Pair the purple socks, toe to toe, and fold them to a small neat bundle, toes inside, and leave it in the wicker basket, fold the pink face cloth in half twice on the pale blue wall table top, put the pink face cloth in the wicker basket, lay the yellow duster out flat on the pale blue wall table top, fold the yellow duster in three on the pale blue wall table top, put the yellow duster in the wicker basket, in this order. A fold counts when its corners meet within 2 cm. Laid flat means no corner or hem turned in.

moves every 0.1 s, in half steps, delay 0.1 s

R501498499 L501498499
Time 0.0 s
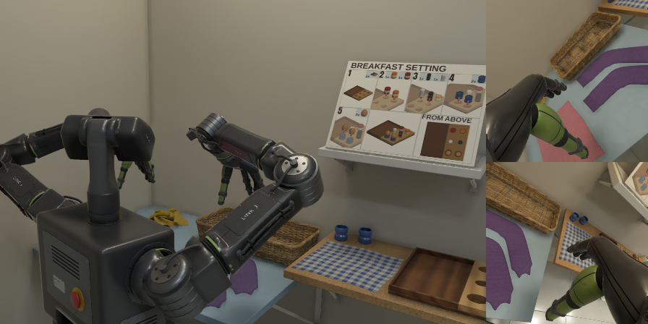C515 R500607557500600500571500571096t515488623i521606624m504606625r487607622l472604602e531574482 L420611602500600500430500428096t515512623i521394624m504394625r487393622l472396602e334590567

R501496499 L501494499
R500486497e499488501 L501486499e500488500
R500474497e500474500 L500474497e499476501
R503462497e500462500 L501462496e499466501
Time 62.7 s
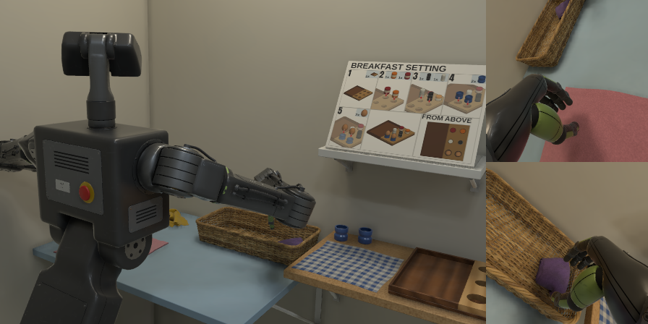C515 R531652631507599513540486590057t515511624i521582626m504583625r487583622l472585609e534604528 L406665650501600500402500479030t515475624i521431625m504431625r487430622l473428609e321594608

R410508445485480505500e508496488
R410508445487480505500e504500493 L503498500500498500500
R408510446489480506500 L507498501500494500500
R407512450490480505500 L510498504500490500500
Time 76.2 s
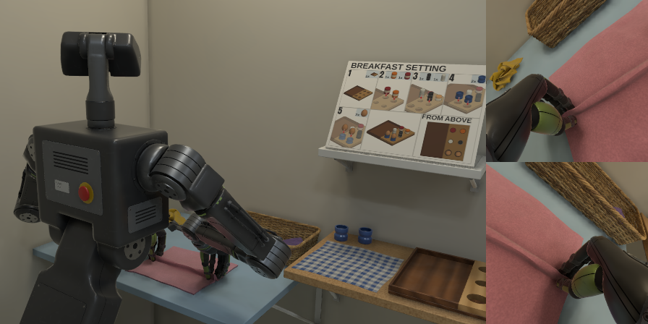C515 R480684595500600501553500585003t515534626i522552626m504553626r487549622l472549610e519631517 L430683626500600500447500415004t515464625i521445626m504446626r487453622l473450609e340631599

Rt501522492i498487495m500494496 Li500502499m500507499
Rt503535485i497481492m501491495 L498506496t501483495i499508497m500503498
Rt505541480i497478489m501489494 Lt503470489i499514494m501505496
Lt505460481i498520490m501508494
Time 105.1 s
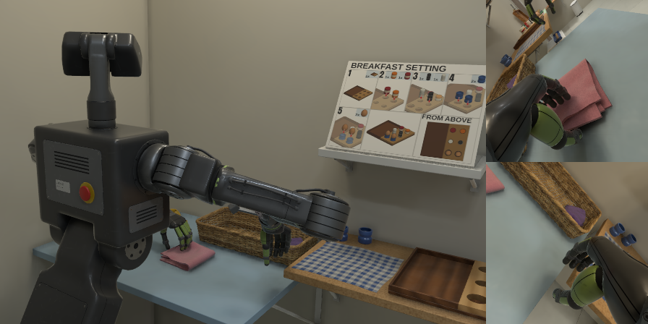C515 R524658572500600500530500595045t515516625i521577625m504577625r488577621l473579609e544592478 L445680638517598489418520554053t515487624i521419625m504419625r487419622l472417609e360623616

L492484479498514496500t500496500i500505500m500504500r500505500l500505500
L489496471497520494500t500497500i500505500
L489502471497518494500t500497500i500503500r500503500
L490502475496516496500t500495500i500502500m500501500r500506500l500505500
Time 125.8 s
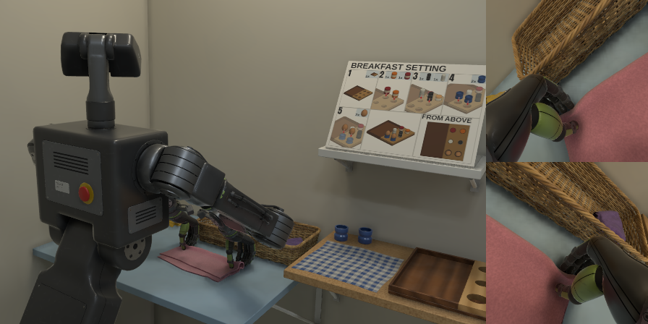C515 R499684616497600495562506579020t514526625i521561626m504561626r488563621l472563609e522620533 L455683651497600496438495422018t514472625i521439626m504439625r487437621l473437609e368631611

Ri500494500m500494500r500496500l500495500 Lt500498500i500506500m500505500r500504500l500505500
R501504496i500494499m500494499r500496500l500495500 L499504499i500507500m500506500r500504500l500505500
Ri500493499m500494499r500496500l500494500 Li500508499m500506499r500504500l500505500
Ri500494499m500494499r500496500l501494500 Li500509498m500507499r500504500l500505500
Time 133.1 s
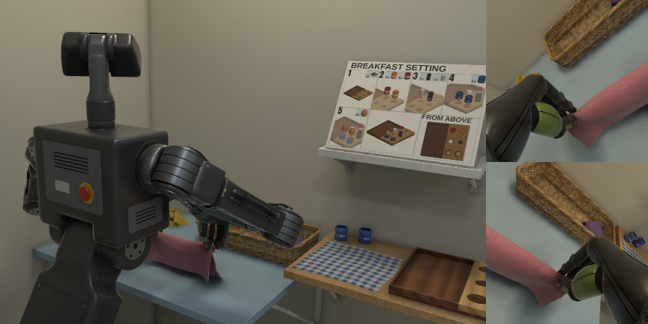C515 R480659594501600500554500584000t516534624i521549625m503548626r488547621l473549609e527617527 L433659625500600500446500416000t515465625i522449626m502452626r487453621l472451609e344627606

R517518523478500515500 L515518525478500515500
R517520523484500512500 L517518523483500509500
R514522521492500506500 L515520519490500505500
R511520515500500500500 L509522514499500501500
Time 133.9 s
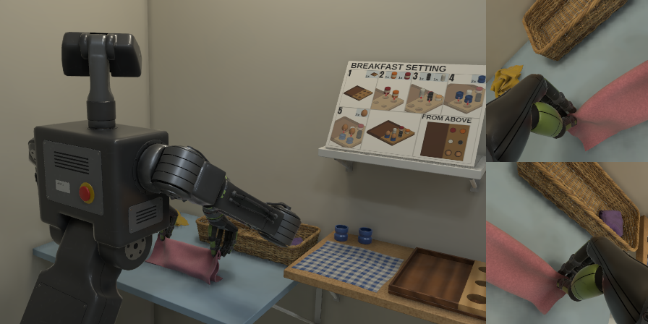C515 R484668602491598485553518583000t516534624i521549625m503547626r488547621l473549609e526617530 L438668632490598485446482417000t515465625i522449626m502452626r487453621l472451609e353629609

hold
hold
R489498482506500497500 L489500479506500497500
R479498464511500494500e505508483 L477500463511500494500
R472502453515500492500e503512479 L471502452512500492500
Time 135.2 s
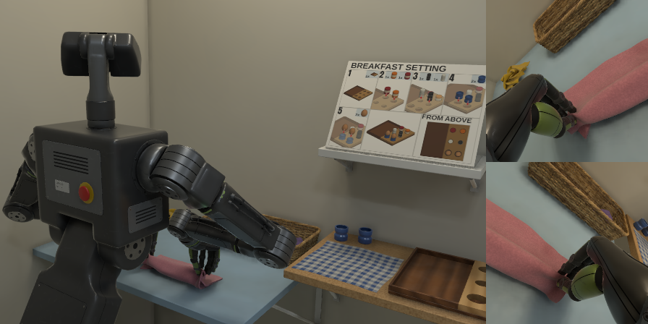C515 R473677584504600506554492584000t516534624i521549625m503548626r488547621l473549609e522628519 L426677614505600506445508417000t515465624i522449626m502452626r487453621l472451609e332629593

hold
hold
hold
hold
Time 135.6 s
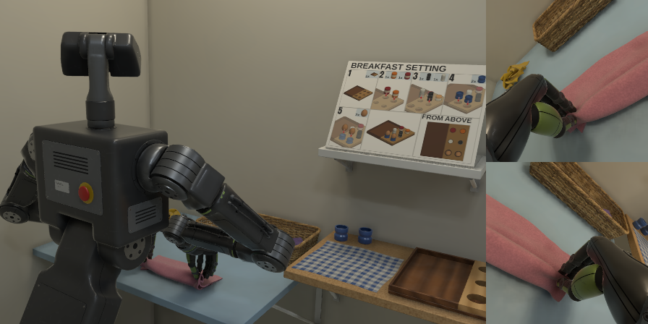C515 R472678583505600507554491584000t516534624i521549625m503548626r488547621l473549609e522628519 L425678613505600507445509417000t515465624i522449626m502451626r487453621l472451609e332629593

hold
hold
L500500500
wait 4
R500498494t503532486i498483492m502492495r499503501l499503500 L498498496t504468485i497519491m503508495r500498501l500498500
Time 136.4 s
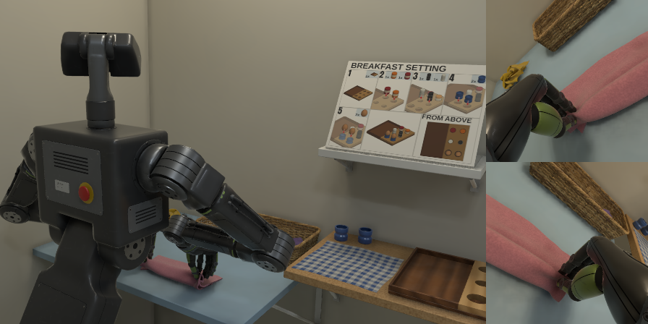C515 R472678583505600507554492584000t516534624i521549625m503548626r488547621l473549609e522628519 L425678613505600507445509417000t515465624i522449626m502452626r487453621l472451609e332629593

R498498493t501514494i499499498m501506499r499508500l498508501 L497496494t501486494i499503497m502496498r499488502l498489501
R498498493t500493499i500518501m500518500r499526502l498520501 L497496492t500508499i499485499m502481499r499479501l499477501
R497496494t500485500i500521500m499521500r499527501l500521500 L497496492t499517500i499480499m501480500r500478500l501477500
R497496494t500481501i500519499m499517499r501517500 L498496493t499520501i499481499m501485499r501487499
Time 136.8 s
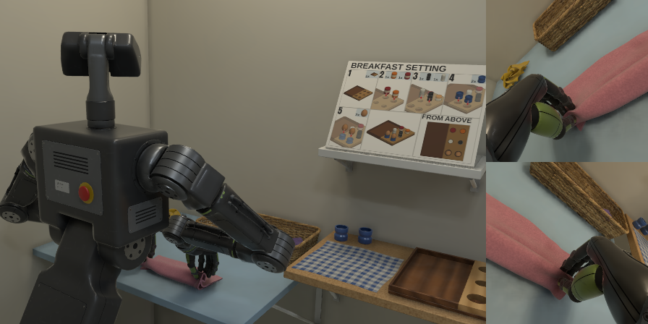C515 R472678582505600507554491584010t515534623i521559626m504560626r487563623l471562611e522628518 L425678612505600507445509417011t515466623i522440626m504440625r486438623l470435610e331629592

R495492493t500488501i500512499m500511499r501506498l501508499 L498492493t500513501i499488500m500489500r501492499l501493499
R497482492t500496501i500505500m500505500l501506499e503492508 L497482492t500504501i500497500m500495500
R498470493t500501500r500500499 L497470494t500499500i500501500
R509466505499502501500 L506466508499500501500
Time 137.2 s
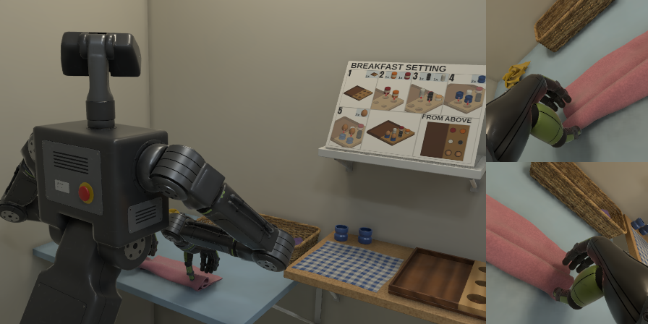C515 R471675581505600507554491584041t515518625i521574625m504574625r488575622l472575609e522628519 L424675611505600507445509417042t515482625i521425625m504426626r487426622l472424609e331628592

R521472519494502503500 L520470526496502504500
R537492539492504506500 L535488551492504506500
R548512554488506508500 L544510567489504509500
R543528548490504508500 L538526559490502508500
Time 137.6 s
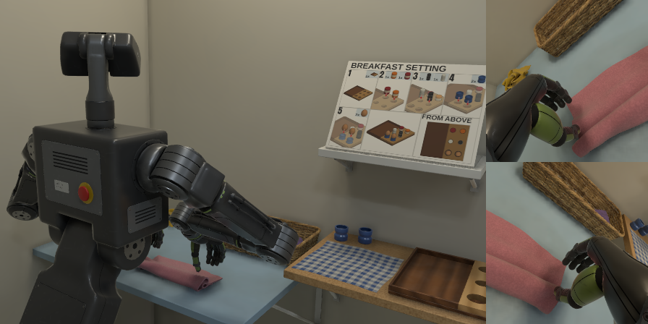C515 R477672587501600502557497582039t515520624i521574625m504574626r487574621l472577609e524625521 L429672619501600502444503417039t515480624i521426625m504426626r487426622l472424609e336628598

R528536531496502504500e503494506 L526534540494502503500
R512536511499502501500 L511536518
R500530500500500500500 L501530501500500500500
R498518496 L498518496
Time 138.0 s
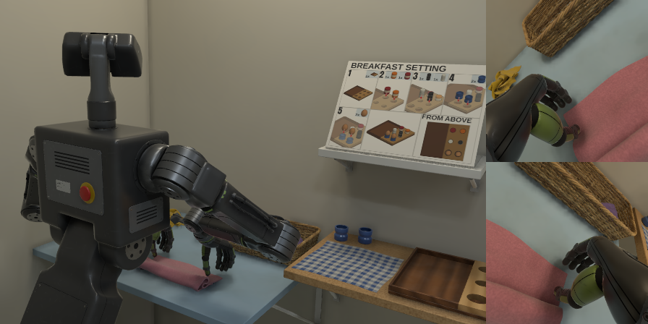C515 R482679593498600498558503581039t515520624i521574625m504574626r487574621l472577609e525623522 L434679627498600498443497418039t515480624i521426625m504426626r487426622l472424609e343631601

hold
hold
hold
R500502500 L500502500
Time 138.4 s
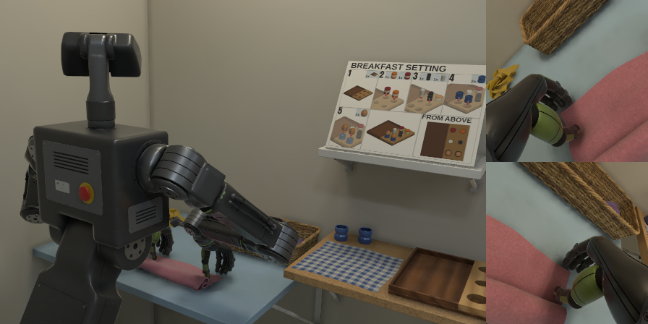C515 R482681593499600498558502582039t515520624i521574625m504574626r487574621l472577609e524624521 L434681627498600498443497418039t515480624i521426625m504426626r487426622l472424609e344632600

R500508500 L500508500
R499512499 L500512497
R499510499 L500512497
R501508499 L501510499
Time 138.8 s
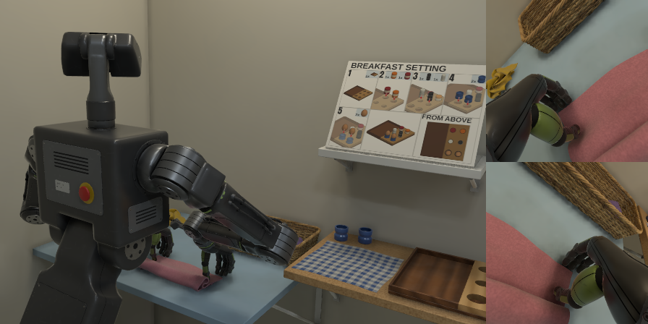C515 R482683593499600498558502582039t515520624i521574625m504574626r487574621l472577609e524625521 L434683627498600498443497418039t515480624i521426625m504426626r487426622l472424609e344632600

R501506499 L501506499
R500506497 L500508497
L500506497
Rt500500501
R501504499
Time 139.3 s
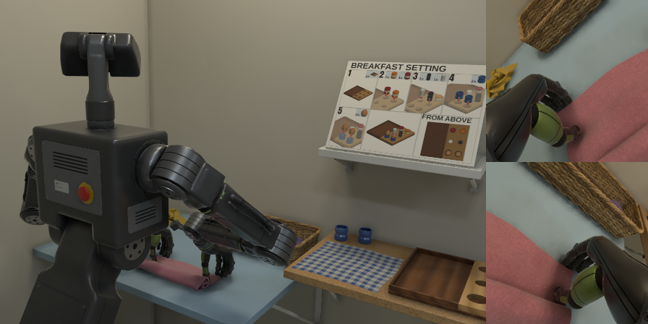C515 R482684593498600498558502582039t515520624i521574625m504574626r487574621l472577609e523625521 L434684627499600499443498418040t514481624i521427625m504426625r487426622l472424609e344633599

Lt501498501m500499500
L500504497
hold
L499504499
Lt502498500
Li501499501
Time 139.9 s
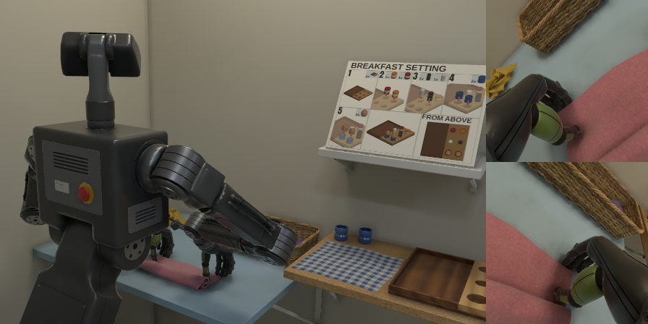C515 R482684593498600498558503582039t515520625i521574625m504574626r487574621l472577609e523625521 L435684627498600498443497418040t514481625i521426625m504426625r487426622l472424609e344633599

Lt502498499
Rt501506500i500495500m500494500r500496500l500494500 Lt501492499i500505500m500505500r500505500l500505500
L500506497500502500500t500494500i500507500
Ri500495500m500494500r500496500l500494500 L498504496m500505500r500505500l501505500
R501504499t500507500i500495500m500494500r500496500l500495500 L497504497500500500500t500496500i500506500m500505500r500505500l501505500
Ri500495500m500494500r500496500l500495500 L499506499t500495500i500507500m500505500r500505500l500505500
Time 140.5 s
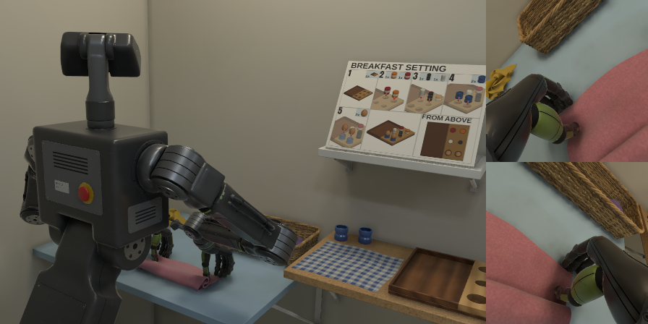C515 R482684593498600498558503582032t515522625i521570625m504568626r487570621l472571609e523625521 L435684627499600498442498419029t515475625i521432626m504430625r487431622l472429609e344632600

R501504499t500507500i500495500m500494500r500496500l500495500 Lt500495500i500507500m500505500r500505500l500505500
Rt500508499i500494500m500494500r500496500l500495500 Lt500494500i500507500m500505500r500505500l500505500
Rt501508499i500494500m500494500r500496500l500495500 Lt500494500i500507500m500505500r500505500l500506500
Rt501508500i500494500m500494500r500496500l500495500 L499504499t500493500i500507500m500505500r500505500l500506500
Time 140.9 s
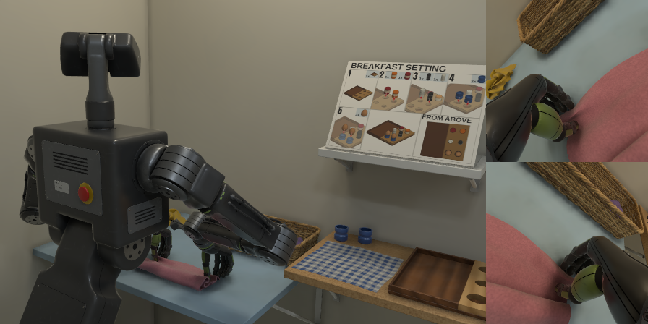C515 R481684593498600498558503582020t514527625i521563626m504561626r487565621l472565609e523625521 L435684627499600498442498419020t515473625i521440626m504437625r487437622l472435609e344632599

Rt500506500i500494500m500494500r500496500l500495500 Lt500498499i500507499m500505500r500505500l500506500
Rt500506500i500494500m500494500r500496500l500495500 Li500508499m500505500r500505500l500506500
Rt500501499i500494500m500494499r500496500l501495500 Li500507499m500506500r500505500l500506500
R504504498i500493499m500493499r500496500l501495500 L500504500m500506500r500505500l500506500
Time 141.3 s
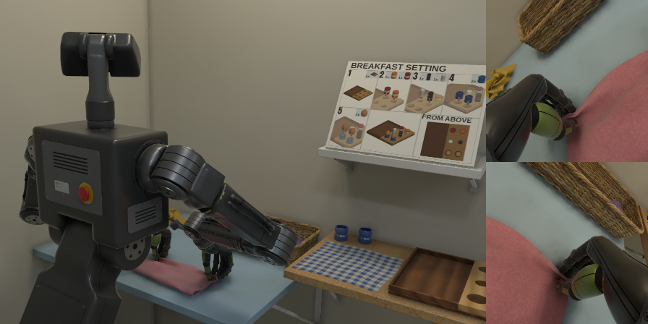C515 R481684593498600498558503582008t514532625i521556626m504554626r487560621l472558609e523625521 L434684627499600498442498419010t514470624i522448626m504443626r487443622l472443609e344632599

Ri500493499m500493499r500495500l500495500 Li499504499m500506500r500506500l501506500
Rt500505499i500497499m500499499r500492500l500494500 L499506499m500506499r500506500
Rt502518495i499493497m501496497r500490500 Lt501497500m500501499r500505500
Rt503531488i499486493m501493495 L497504497t502485496i499508497m500503498
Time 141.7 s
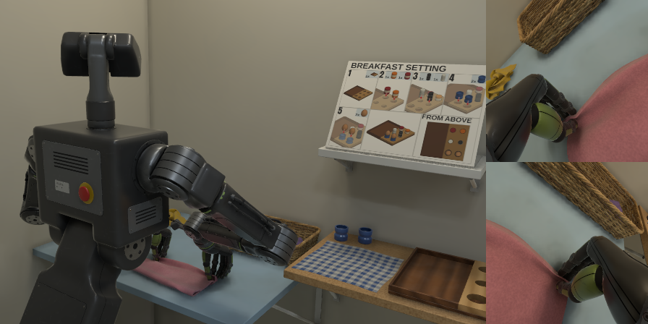C515 R482684594498600498558502582005t515530625i521551626m504550626r487554622l472552609e524625521 L435684627499600498442498419006t514471624i521452625m504450626r487450622l473450610e344632599

Rt505538483i498481491m501489494 Lt503472490i498515493m501505496
Lt505464484i497520490m501508495
Ri494484492 Li497519490m501508496
Rt506536483i496481491m502488494 L499504499m500509496
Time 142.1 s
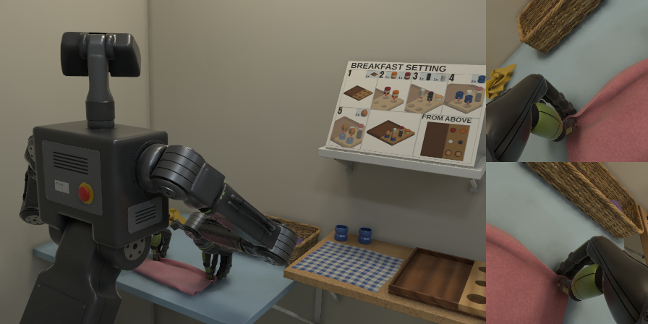C515 R482684593498600498558502582001t514535624i523550625m503551626r487547621l472549609e523625521 L435684627499600498442498419002t515468624i522453625m505450624r487453622l473451610e344632599

Lt504465484
Lm500510495
Rt506537482i497480490m500487493 Lt504465484
Lm502509495
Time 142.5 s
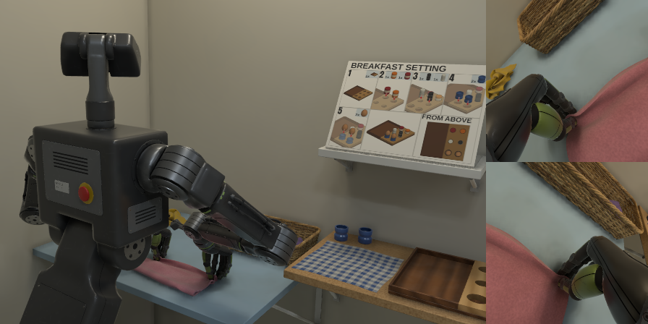C515 R482684593498600498558502582001t514535624i521550626m505551626r487547621l472549609e523625521 L435684627499600498442498419000t515467624i522452625m503452625r487453622l473451610e344632599

Lt504465484m503509496
R500504497
hold
hold
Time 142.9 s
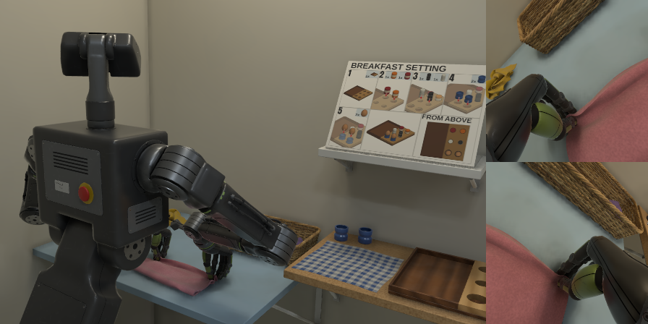C515 R482684593499600498558502582001t514535624i523550626m506551626r487547621l472549609e523625521 L435684627499600498442498419000t516466624i522451625m507451626r487453622l473451610e344632599

hold
hold
hold
hold
hold
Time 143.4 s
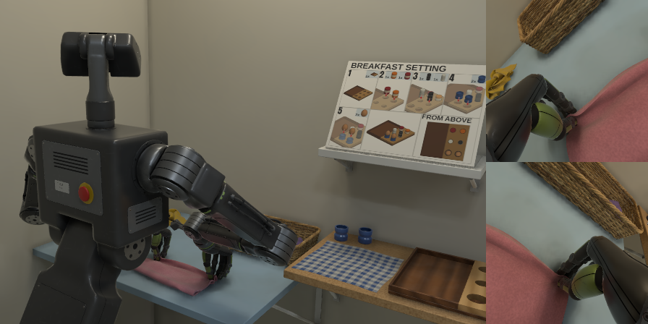C515 R482684593499600498558502582001t514535624i523550626m506551626r487547621l472549609e523625521 L435684627499600498442498419000t516467624i522451625m508451626r487453622l473451610e344632599

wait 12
R503482503501500499500 L503484503501500499500
R508462510504500496500 L506462508504500498500
R511448515507500495500 L509446514507498495500m497510494
R511444515507500495500 L510442512507498495500
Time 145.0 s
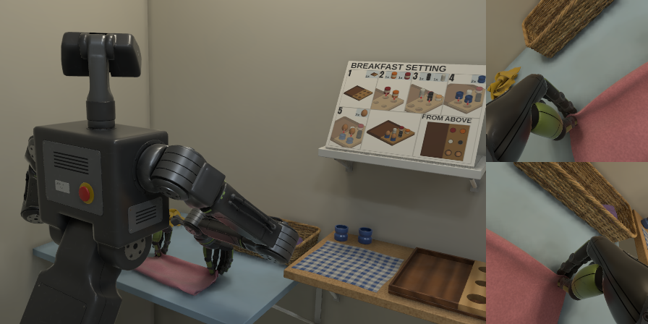C515 R483679595501600500558500582001t514535624i523550626m506552626r487547621l472549609e524624522 L436679628500600500442500418000t516466624i522451625m508451626r487453622l473451610e344632600

R511440515507500495500e511474518 L511438515507500495500
R512434519507500495500 L514436518507500495500
R515430525507498495500 L517430523507498495500
R518426527507498495500 L518426527508498497500
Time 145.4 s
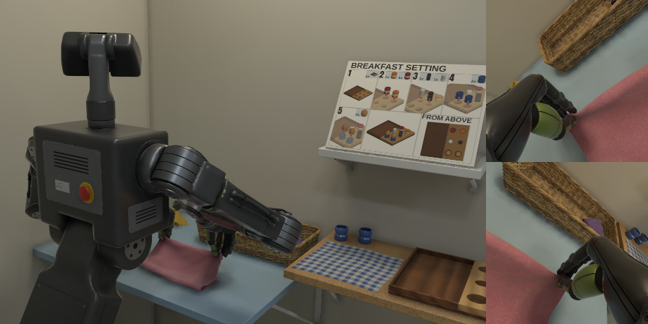C515 R486665600504600505558493581001t514535624i523550626m506552627r487547621l472549609e527619525 L438665633504600505443507418000t515465624i522451625m503452625r487453622l473451610e345630604

R520424529507498495500 L518424527508500497500
R520424529507498495500e511462524 L518422527507500495500
R518424530507498495500e511460524 L518424527507498495500
R518426530507500495500e508464521 L518426527507498495500
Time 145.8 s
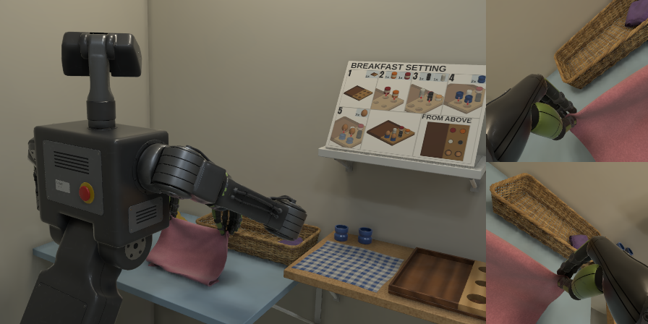C515 R490649607507599511556487582001t515536624i523550626m506552627r487547621l472549609e529612529 L443649640507599511444513418000t515465624i522450625m503452625r487453622l473451610e351627610

R520430529507500495500e507466520 L518428527507500495500
R520432529507498495500m499486493 L520430526507500495500
R520432529507498495500 L518432525507498495500
R520432529507498495500 L517432526507498495500e528474528
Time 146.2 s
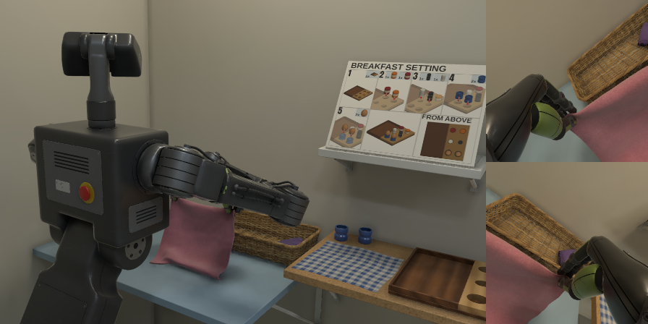C515 R496632615511598516555480581000t514536624i523551626m503551627r487547621l472549609e531603534 L448632647511598516446520418000t515465624i522450625m503452625r487453622l473451610e359622617

R520432529507498495500i496479490m502486493 L518434527507498495500
R518436527507500495500 L517436526506498497500
R515448522506500497500 L514448521506500497500
R511464515504500498500 L510462512506500497500
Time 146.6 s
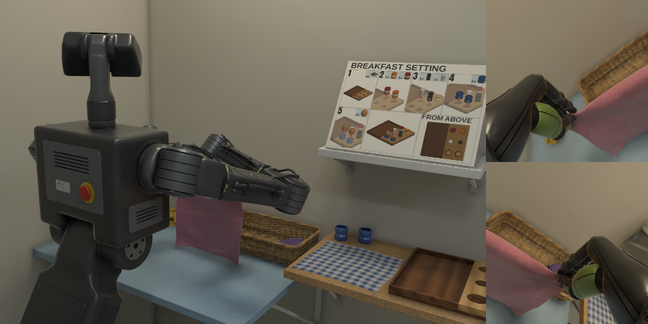C515 R500619622514597520553475581000t514536624i522551626m505551627r487547621l472549609e531597538 L452619653514597520447525419000t515465623i522450626m503452625r487453622l473451610e365617622

R504480504 L506480505
R501492499
hold
hold
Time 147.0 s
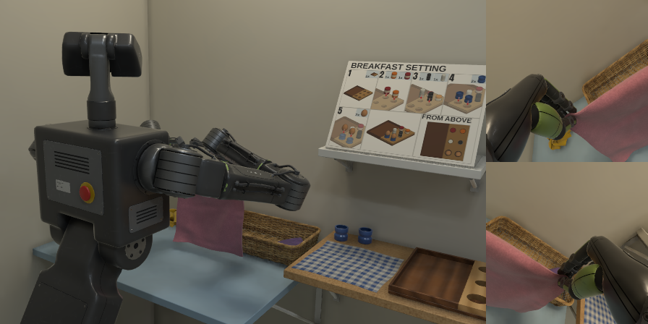C515 R501616623514597521553474581000t515536624i522551626m505551627r487547621l472549609e531596538 L452616654514597522448526419000t515465623i522450626m503452625r487453622l473451610e367616623

hold
hold
hold
hold
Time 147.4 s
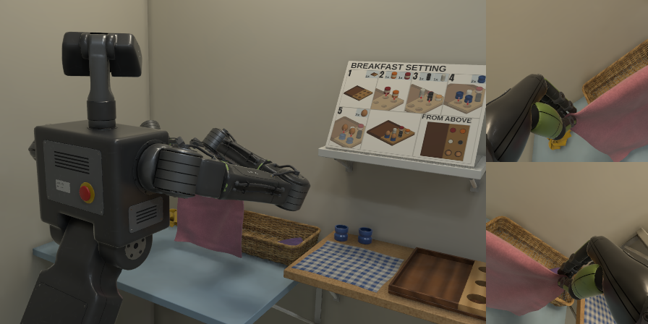C515 R501616623514597521553474581000t515536624i522551626m505551627r487547621l472549609e531596538 L452616654514597522448526419000t515465623i522450626m503452625r487453622l473451610e366616623

hold
hold
hold
hold
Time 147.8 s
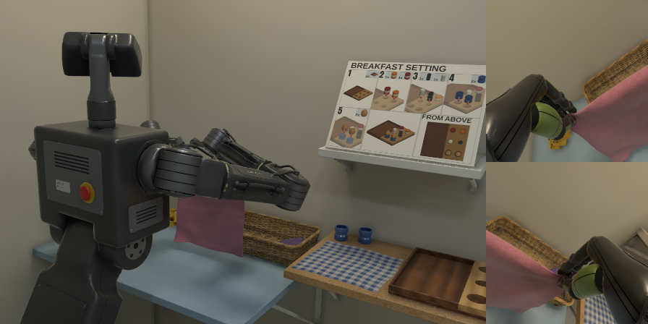C515 R501616623514597521553474581000t515536624i522551626m505551627r487547621l472549609e531596538 L452616654514597522448526419000t515465623i522450626m503452625r487453622l473451610e366616623

hold
hold
hold
hold
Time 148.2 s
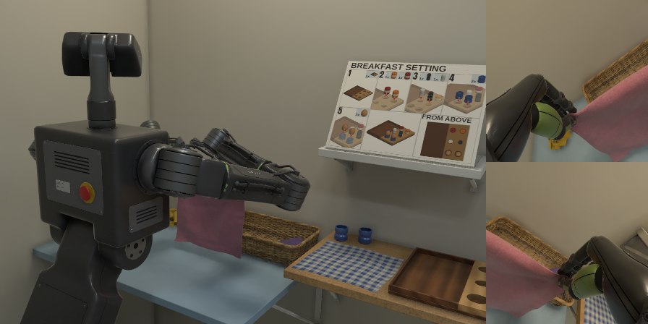C515 R501616623514597521553474581000t515536624i522551626m505551627r487547621l472549609e531596538 L452616654514597522448526419000t515465623i522450626m503452625r487453622l473451610e366616623

hold
hold
hold
hold
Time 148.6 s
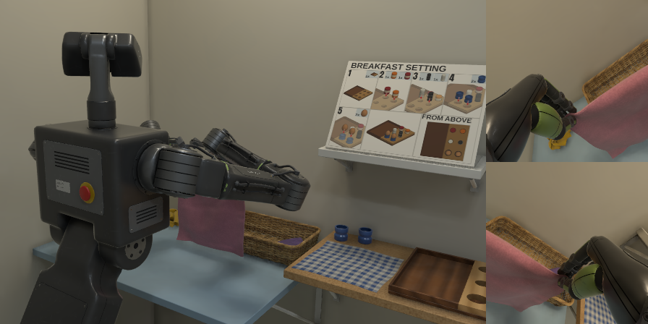C515 R501616623514597521553474581000t515536624i522551626m505551627r487547621l472549609e531596538 L452616654514597522448526419000t515465623i522450626m503452625r487453622l473451610e366616623

hold
hold
hold
hold
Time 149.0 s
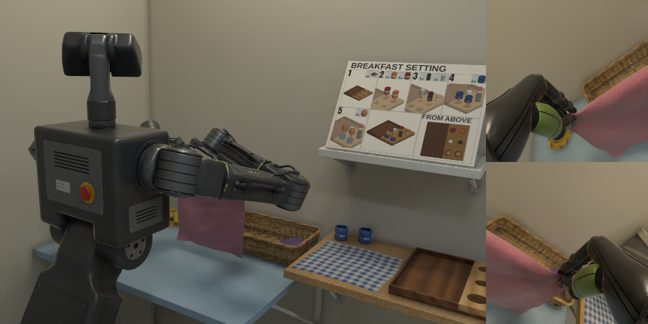C515 R501616623514597521553474581000t514536624i522551626m505551627r487547621l472549609e531596538 L452616654514597522448526419000t515465623i522450626m503452625r487453622l473451610e366616623

hold
hold
hold
hold
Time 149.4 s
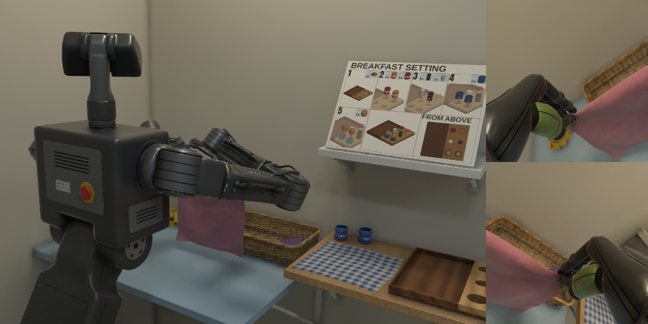C515 R501616623514597521553474581000t514536624i522551626m505551627r487547621l472549609e531596538 L452616654514597522448526419000t515465623i522450626m503452625r487453622l473451610e366616623

hold
hold
hold
hold
hold
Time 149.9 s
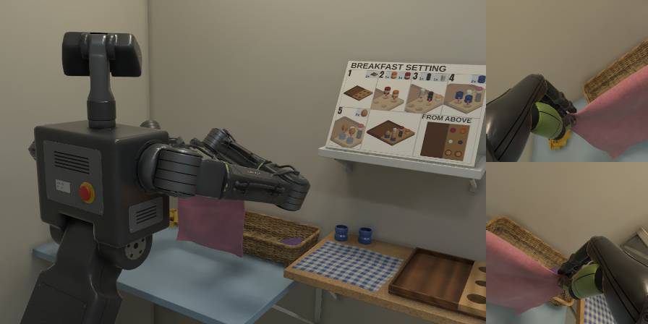C515 R501616623514597521553474581000t514536624i522551626m505551627r487547621l472549609e531596538 L452616654514597522448526419000t515465623i522450626m503452625r487453622l473451610e366616623

hold
hold
hold
hold
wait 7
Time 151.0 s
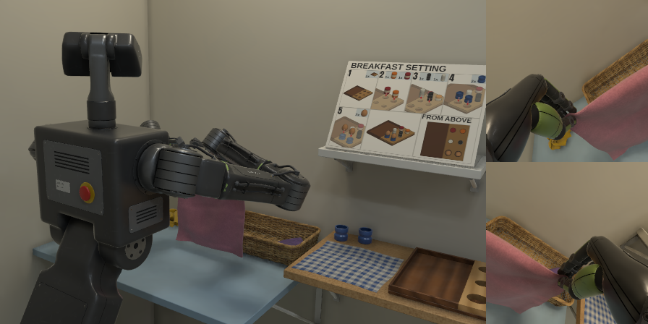C515 R501616623514597521553474581000t514536624i522551626m505551627r487547621l472549609e531596538 L452616654514597522448526419000t515465623i522450626m503452625r487453622l473451610e366616623

hold
hold
hold
hold
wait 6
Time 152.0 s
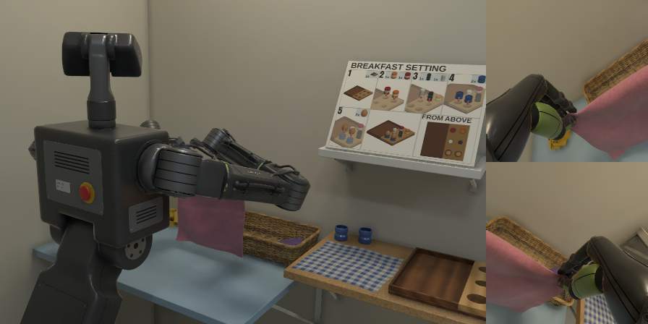C515 R501616623514597521553474581000t514536624i522551626m505551627r487547621l472549609e531596538 L452616654514597522448526419000t515465623i522450626m503452625r487453622l473451610e366616623

hold
hold
hold
hold
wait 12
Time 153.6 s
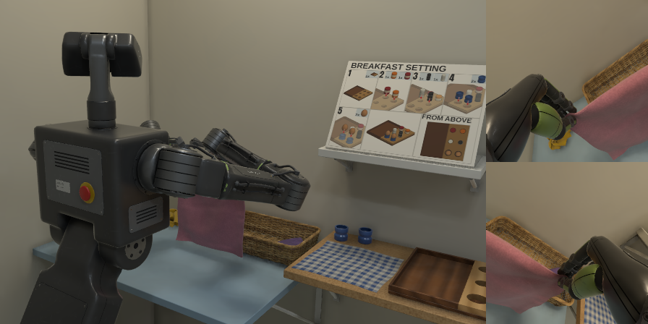C515 R501616623514597521553474581000t514536624i522551626m505551627r487547621l472549609e531596538 L452616654514597522448526419000t515465623i522450626m503452625r487453622l473451610e366616623

hold
hold
hold
hold
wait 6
